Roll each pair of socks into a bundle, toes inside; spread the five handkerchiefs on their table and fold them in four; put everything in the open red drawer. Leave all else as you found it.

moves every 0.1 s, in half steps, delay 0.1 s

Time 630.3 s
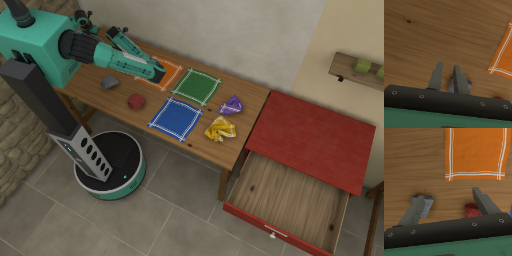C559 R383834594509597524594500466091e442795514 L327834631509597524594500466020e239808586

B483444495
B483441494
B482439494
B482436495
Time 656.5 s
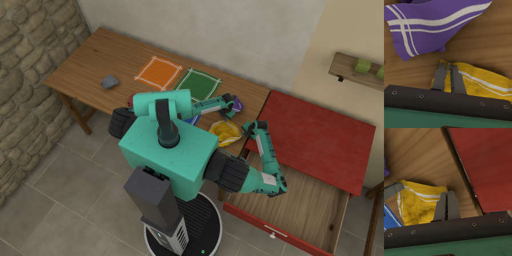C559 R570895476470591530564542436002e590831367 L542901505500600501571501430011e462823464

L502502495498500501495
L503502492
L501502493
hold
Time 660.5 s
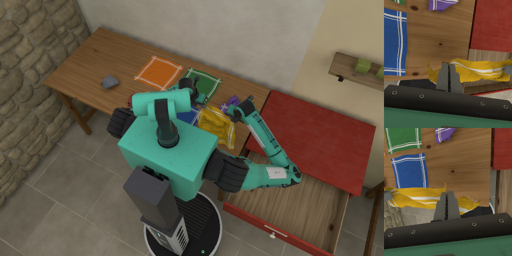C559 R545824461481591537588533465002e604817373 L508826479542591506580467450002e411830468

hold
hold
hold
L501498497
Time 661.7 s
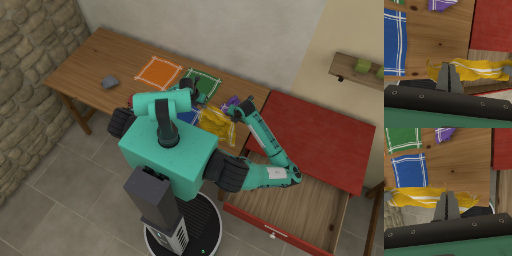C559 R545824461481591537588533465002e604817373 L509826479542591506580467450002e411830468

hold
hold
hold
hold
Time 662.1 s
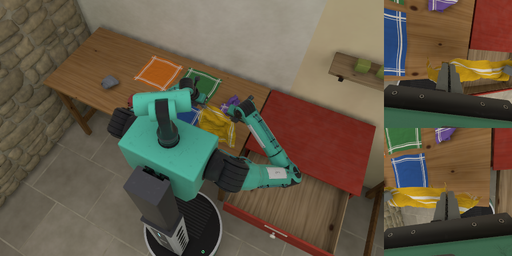C559 R545824461481591537588533465002e604817373 L509826479542591506580467450002e411830468

hold
hold
hold
hold
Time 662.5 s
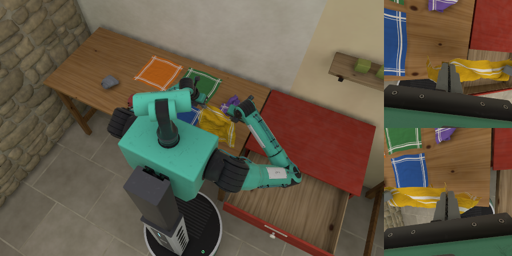C559 R545824461481591537588533465002e604817373 L509826479542591506580467450002e411830468

hold
hold
hold
hold
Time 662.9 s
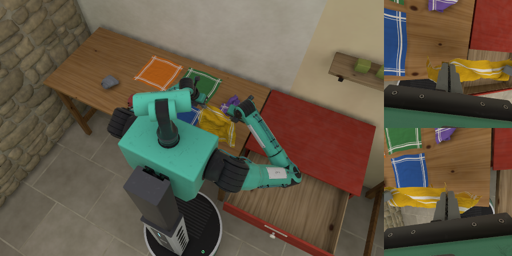C559 R545824461481591537588533465002e604817373 L509826479542591506580467450002e411830468

hold
hold
hold
hold
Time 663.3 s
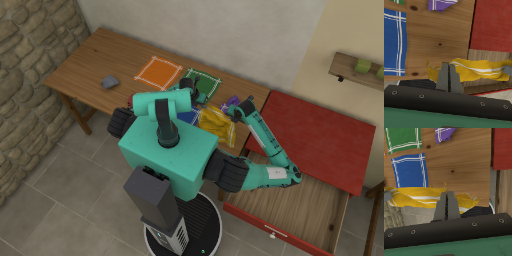C559 R545824461481591537588533465002e604817373 L509826479542591506580467450002e411830468

hold
hold
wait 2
R484504468 L482506469498500501500e473490509
R469510439498500501500 L468512442496500502500e454488508
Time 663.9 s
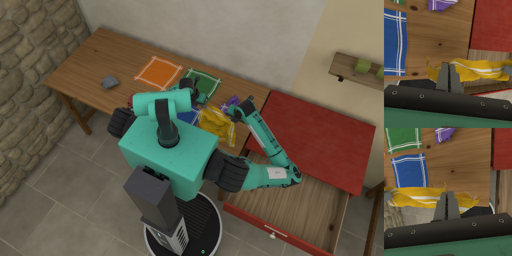C559 R545824461481591537588533465002e604817373 L509826479542591506580467450002e411830468

R465512432496500502500 L464512433e452484507
R470512437 L465514437496502502500e458488501
R474516446496500502500 L470518446495502503500e468500490
R476518454495498503500 L475520455495500503500
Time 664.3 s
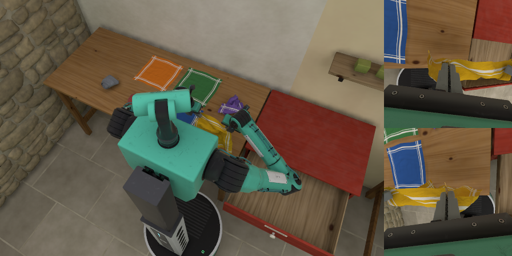C559 R538827446480591535587533464002e603819365 L501830465540591504580467450002e401828469

R479520459 L478520462
R483520462496500502500 L479520464496500502500
R486520469496500502500 L483520471496500502500
R487520475496500502500 L486520478496500502500
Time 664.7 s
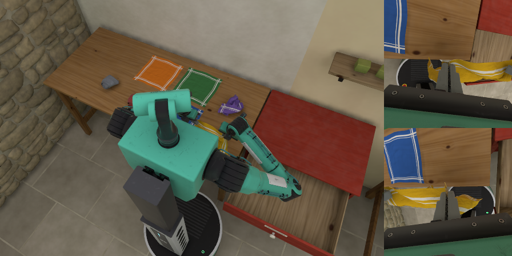C559 R534832438478592532587533463002e603821359 L496834457539592501581467451002e396830465

R494520483496500502500 L490522485496500502500
R496522488496500502500 L493524490496500502500
R500524496 L496524497
R503526501 L500524504
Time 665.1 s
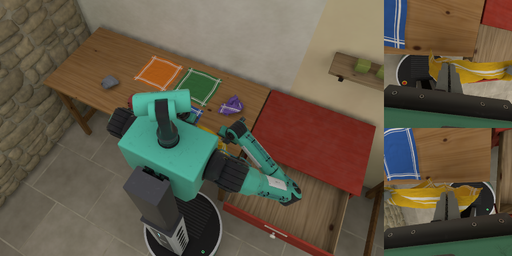C559 R533837435477593530586534462002e602822354 L495840454538593499581466452002e392831461

R505528506 L503526510
R506530512 L505528513
R508530516 L506530517
R509530518 L507530519
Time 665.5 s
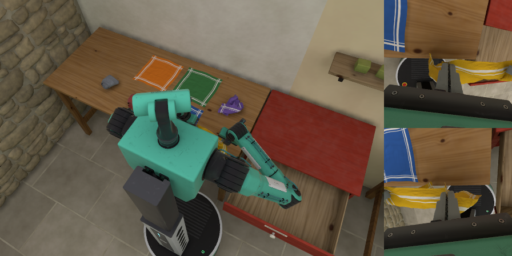C559 R534843436477593530586534462002e601823352 L495845456538593499581467452002e390831460

R512530519 L510530520
R513530520499500498500 L512530523498498501500
R514530527 L515530528
R517530534497500499500 L517530534501500502500
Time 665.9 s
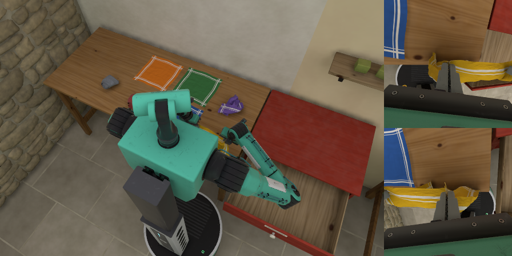C559 R537850441477593530586533462002e600824351 L498852461537593498581467452002e390832459

R519532537 L519530537501500502500e521510498
R521532541 L521530541e526510498
R522530543499500498500 L522530543499500503500e525504505
R523530545 L523530545e526500511
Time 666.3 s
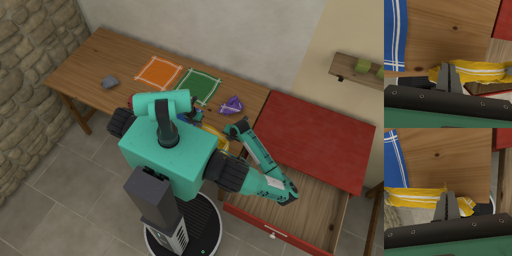C559 R541857450477593528586532462002e599825355 L502860469536593498582468453002e393833459

R523532545497500499500 L522532547
R523532545 L523532545500498500500
R522532543 L522530543499498503500
R523532540499500498500 L522532543
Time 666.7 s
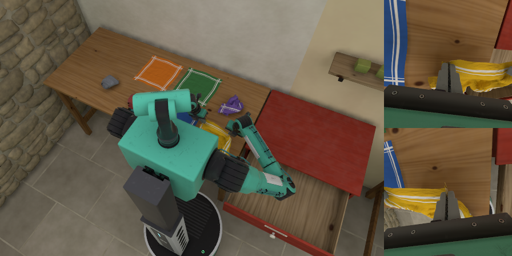C559 R546864460478594526587531461002e597826362 L507867480535594498582468453002e399833461

R523532540496500497500 L521532541500500504500
R524534542495502498500 L521534541500500504500
R522538543494502496500e489498544 L522536543498498505500
R522538543495500496500 L522536543499498507500
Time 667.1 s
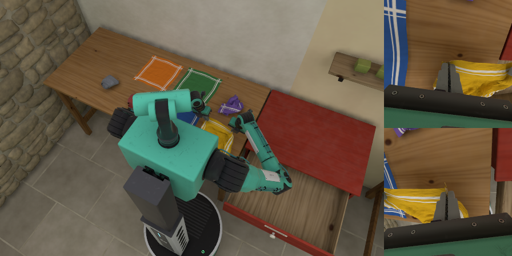C559 R552874471479595523587529459002e595827369 L513876491531595497583471453002e406833464

R521536541494500496500 L522536543499500507500
R521536541494500496500 L522536543499500507500
R521536541494500496500 L521536541499498507500
R519534537494500496500 L519534537499498507500
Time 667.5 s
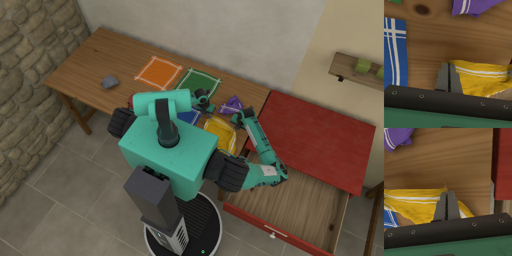C559 R556881479481596519587525458002e591826378 L517884499526596495585475454002e416832467

R516530532495502496500 L519530533499500507500
R515526528495502496500 L516526528501500506500
R513524525493500495500 L513522525502498508500
R512520523492500493500 L511522521501498511500
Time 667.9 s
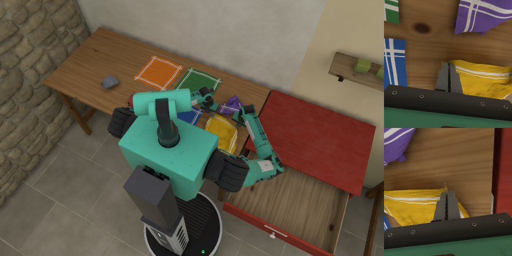C559 R561889488484598514588521456002e587826387 L521892508520598495587480454002e426830469

R510518520491500491500 L510518520501500511500
R509516518491500491500 L509518518501500511500
R506516512492500493500 L507516514501500511500
R505512511492500493500 L505514511501500511500
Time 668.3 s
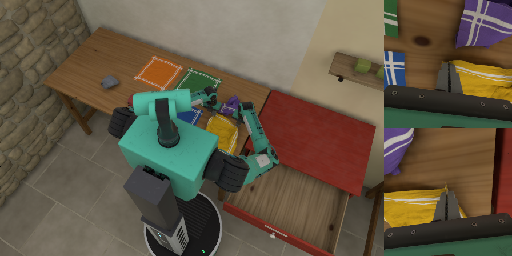C559 R563894492489599507588513455002e583824396 L524896512512599495588487455002e435827471

R503506505
hold
hold
L499498498501500502500
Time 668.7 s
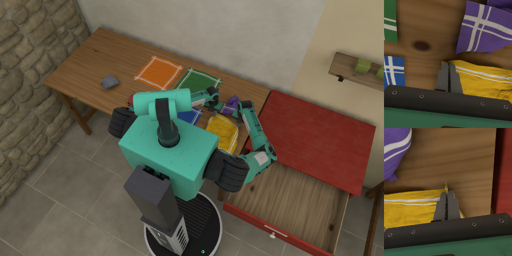C559 R564895494492600504589509455002e580823400 L524898514508600496589491455002e439826472

hold
hold
R493484490506500504500 L492482488504500500500
R487468480512500510500 L486468480507500501500
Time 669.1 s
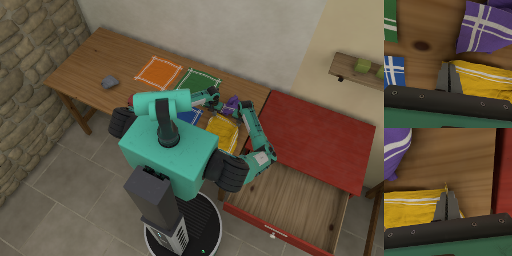C559 R564895494491600504589510455002e580823400 L524898514507600496589492455002e440825472

R485462472514500513500 L482462473508498503500
R484460472514500513500 L484460472508498503500
R483462475511498512500 L483462475506500504500
R483462475511498512500e525502460 L480462474506500504500
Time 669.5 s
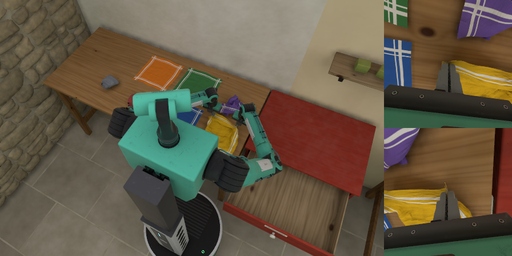C559 R560887488482597515587522457002e586825390 L521889508506600503589496455002e433827471

R481460472514500513500 L479460472508500503500e474498507
R480456470514500513500 L480458470508500503500
R479458468511498508500 L479458468509498504500
R479458468509498504500 L476458467510498506500
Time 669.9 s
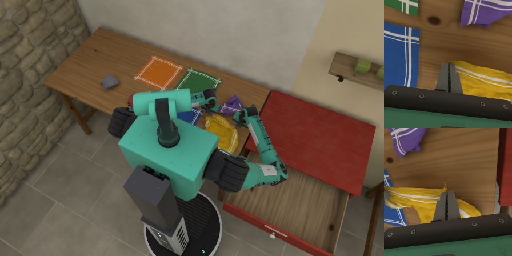C559 R557879483474594522585533459002e591826379 L518882503504600508589500455002e426828472

R479456468508498503500 L475456468511498508500
R478456466508498503500 L475456468511498508500
R477456464508498503500 L476456465509498509500
R476454463508498503500 L475456464509498509500
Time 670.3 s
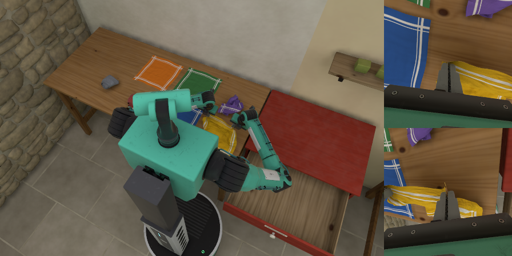C559 R552869475472591529585538463002e595826371 L512871495499599517590509456002e422828472

R475454461508498503500 L472454463511498508500
R474452462508498503500 L470452464510496506500
R471452461508498503500 L469452462510496506500
R472450458508500503500 L470452459511498508500
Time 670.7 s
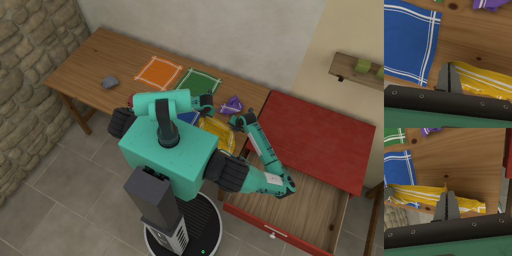C559 R547859467470589535584542467002e597826363 L507861487494597524590516459002e420828472

R472450458508498503500 L472450458511498508500e500472531
R471450456508498503500 L472448458511498508500e500424579
R467448458508498503500 L469450457511498508500e506390600
R467448456508498503500 L466450455509498509500e519378594
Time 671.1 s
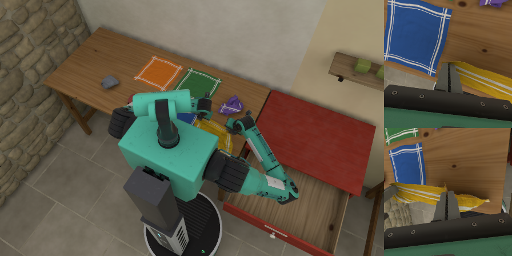C559 R541848458468586540584546470002e600825356 L501850478488594533589524462002e419821479

R466446455508498503500 L462448452509498509500e529378579
R465444453508498503500 L464446451509496509500e540380565
R464444451508498503500 L463444449509496509500e551384551
R466448455508498503500 L465448453509498509500e553392538
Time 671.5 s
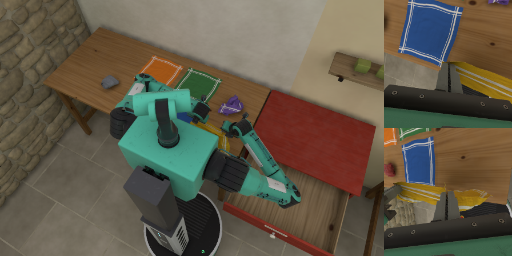C559 R533836448466582545583549474002e601824351 L494839468483590540589532466002e425795497

R478468471 L476468472505498506500e535434520
Le513478504
R497498499500500500500
hold
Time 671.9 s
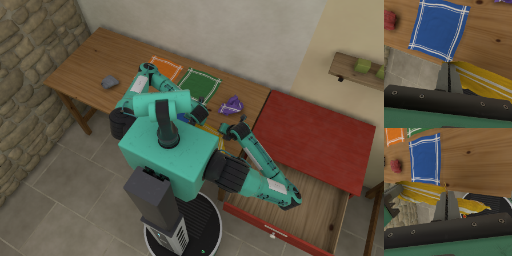C559 R530831443465581547583550476002e601824350 L490833463479588543588536468002e432781502

hold
hold
L498498496
hold
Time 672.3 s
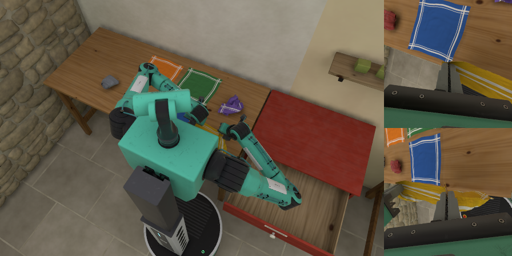C559 R530831443465581547583550476002e601823349 L490833463479588542588536468002e432781502

hold
hold
hold
R498498496
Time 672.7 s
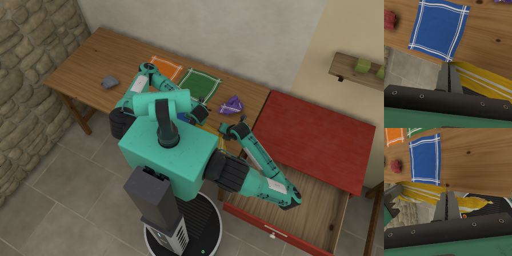C559 R530831443465581547583550476002e601823349 L490833463479588542588536468002e433781502

hold
hold
hold
hold
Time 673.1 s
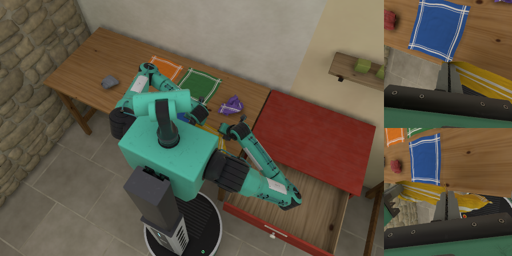C559 R530831443465581547583550476002e601823349 L490833463479588542588536468002e433781502

hold
hold
hold
hold
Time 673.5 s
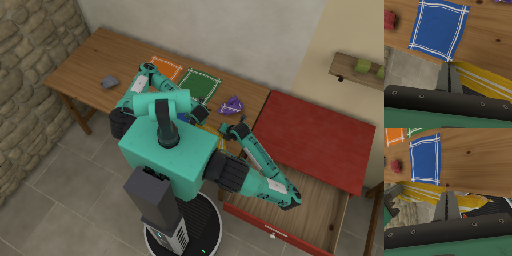C559 R530831443465581547583550476002e601823349 L490833463479588542588536468002e433781502

hold
hold
hold
hold
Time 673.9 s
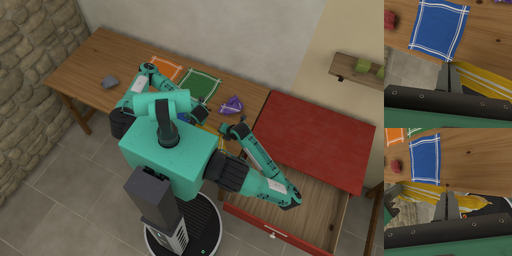C559 R530831443465581547583550476002e601823349 L490833463479588542588536468002e433781502

hold
hold
hold
hold
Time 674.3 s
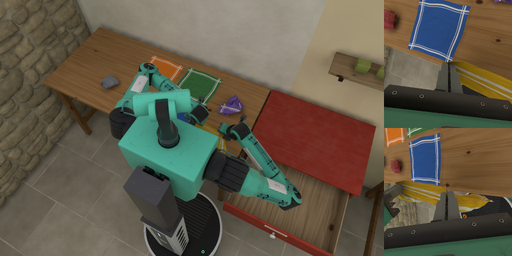C559 R530831443465581547583550476002e601823349 L490833463479588542588536468002e433781502

hold
hold
hold
hold
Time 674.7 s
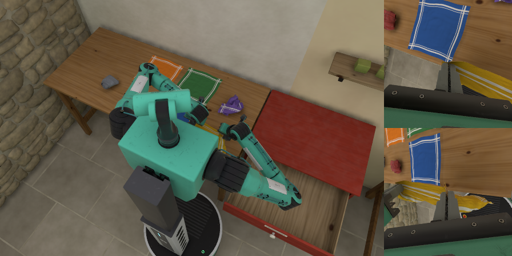C559 R530831443465581547583550476002e601823349 L490833463479588542588536468002e433781502

hold
hold
hold
hold
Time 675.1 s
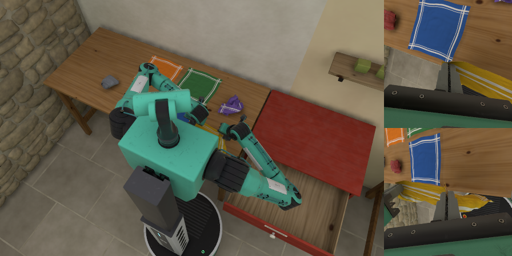C559 R530831443465581547583550476002e601823349 L490833463479588542588536468002e433781502

hold
hold
hold
R499514498 L497514499e504488503
R500530500498500501500 L498530501498500501500e505476506
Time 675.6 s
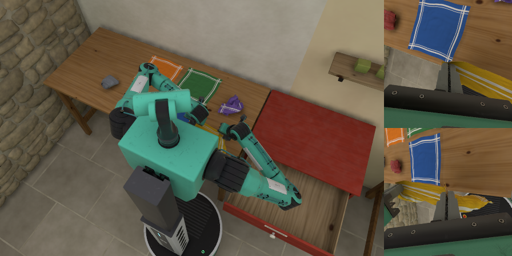C559 R530831443465581547583550476002e601823349 L490833463479588542588536468002e433781502

R501536502496500502500 L501536502496500502500e510472506
R504534503 L504534503496500502500e512474505
R504534503498500501500 L505532504496500502500e515472503
R505532504496500502500 L505532504e517474503
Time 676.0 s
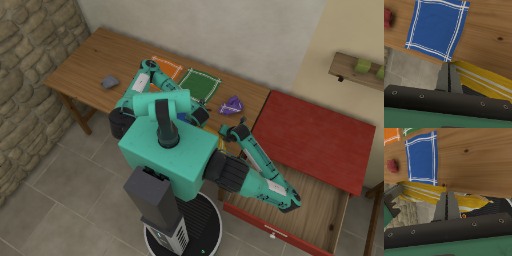C559 R530837444464581546582551475002e600824346 L491840464479589541587536468002e435776503

R508530507496500500500 L509532504496500502500e521472502
R515530508496500500500 L514530506496500502500e523476502
R522528509496500500500 L523528511496500502500e521490498
R528528510495500498500 L528528510495500503500e518506495
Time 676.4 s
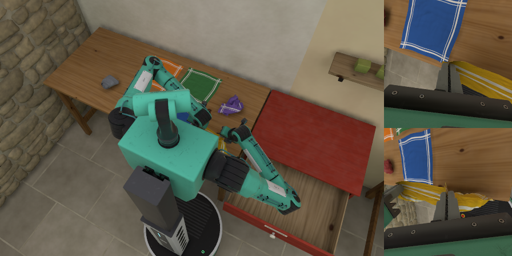C559 R533846445463582544582551473002e600825345 L493848466477589539587536467002e440770503

R530528514495500498500 L529528512e515512494
R527528518495502498500 L529528517496500500500e512514494
R526528520495502498500 L526530520496500500500e509512495
R523530522495500498500 L523530522496500500500
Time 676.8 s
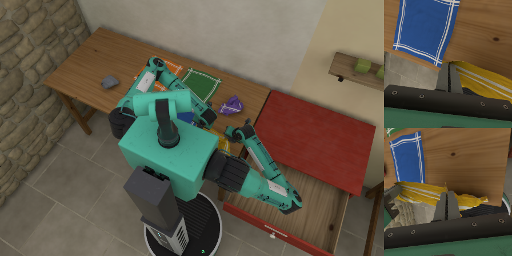C559 R539852449464584540582549471002e601824345 L500855469476590536586537466002e444772502

R523532527495500498500 L524530526496500500500
R524532528495502498500 L525532527496500500500
R524532530495502498500 L526534529496502500500e501528493
R525532532494500496500 L525532532496502500500
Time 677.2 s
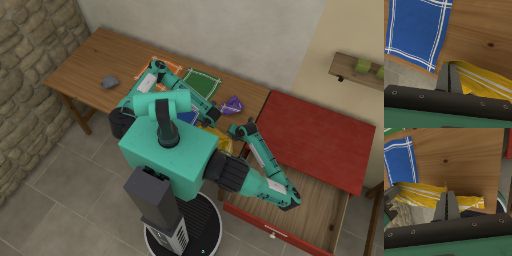C559 R544859454465586537582547469002e600824349 L505861474475591533586536465002e445775500

R524532535494500496500 L524532535496500500500
R524532535495502498500 L524532535495500498500
R522534534495502498500 L523532536495500498500
R520532535494500496500 L520532535496500500500
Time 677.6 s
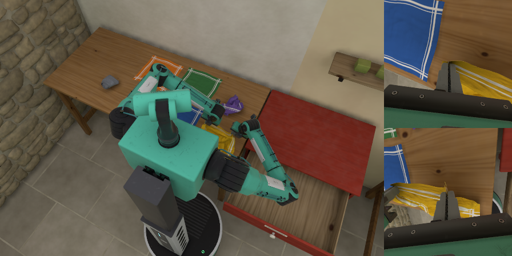C559 R550866461467588533583544466002e599825356 L511869482475592529586535463002e446780499

R518530536493500495500 L520532535495502498500
R519530537491502491500 L520532535495502494500
R517532538491502491500 L516532537492500493500e500512496
R516532539491502491500 L516532539492500493500
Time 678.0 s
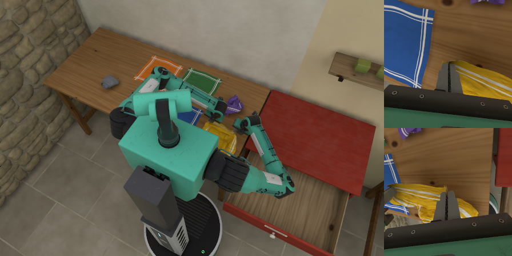C559 R556875471470591527584539463002e596826365 L516877491477594525586532461002e448784497

R515530537491502491500 L516530539492502493500
R515530537493500490500 L515530537492502493500
R515528537492500488500 L512530537492500493500
R511528535490502489500 L512528537492500493500
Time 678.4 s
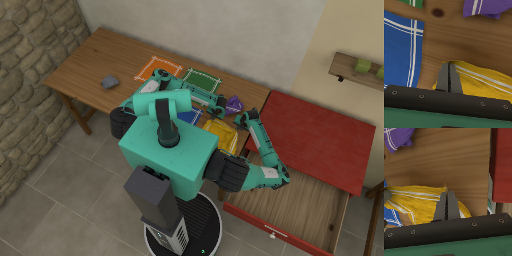C559 R559881478475594522586532460002e592826376 L520884499481596519587526458002e448788496

R509526531491502491500 L510526533492502493500
R508524529491502491500 L509526527492502493500
R508524525490502489500 L510522524493500490500
R509522522488500486500 L508522520492500488500
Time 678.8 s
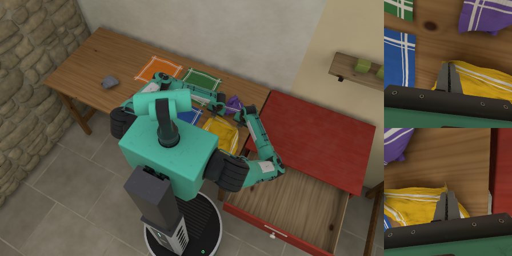C559 R562888487483597514587522457002e588825387 L523891507486598512588518456002e448792494

R507520519487500484500 L507520519489500488500
R505518518487500484500 L507518519489500488500e503514492
R505518513488500486500 L506518515489500488500e503514492
R504514512491500487500 L504516512490502489500
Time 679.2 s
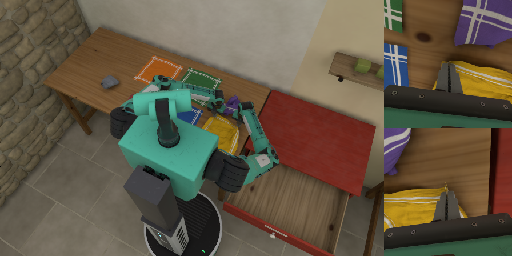C559 R564894492493600505589508455002e582823398 L524896512495600505589507455002e447795492

R501506506494500492500 L501508506495500494500
R501500502498500496500 L498500501498500496500
R501498497
hold
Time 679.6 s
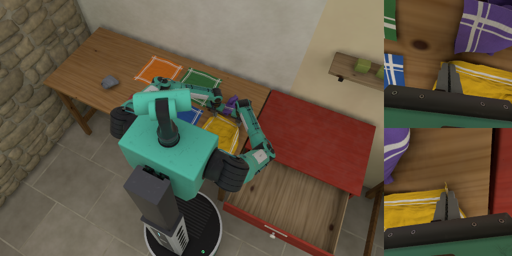C559 R565896494500600500589500455002e579821403 L525898514500600500589500455002e447797492

hold
L499498498
R499502498 L499500498
R499506498 L500506500
